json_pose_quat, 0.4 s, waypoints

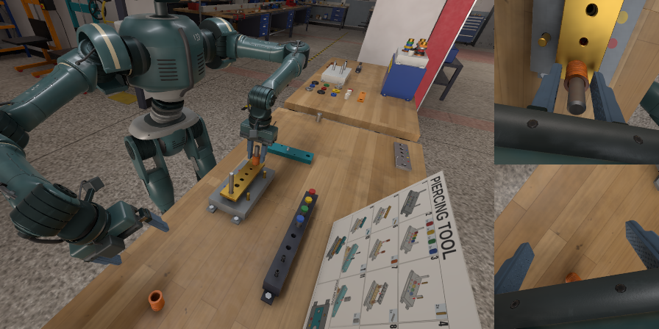R 472 -387 90, -1 47 -88, 30 84 45, 110. L 428 48 84, 0 1 -100, -96 -26 0, 35. Base. Camera 829 -471 549, -51 61 -61, 73 68 6
{"right": {"position": [0.472, -0.387, 0.090], "rotation": [0.042, -0.147, -0.959, -0.240], "gripper": 0.110}, "left": {"position": [0.428, 0.048, 0.084], "rotation": [0.003, -0.795, 0.607, 0.001], "gripper": 0.035}, "base": [0.000, 0.000, 0.000]}

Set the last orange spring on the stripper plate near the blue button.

{"right": {"position": [0.516, -0.381, 0.088], "rotation": [0.032, -0.083, -0.982, -0.168]}, "left": {"position": [0.427, 0.049, 0.083], "rotation": [0.004, -0.795, 0.607, 0.001]}}
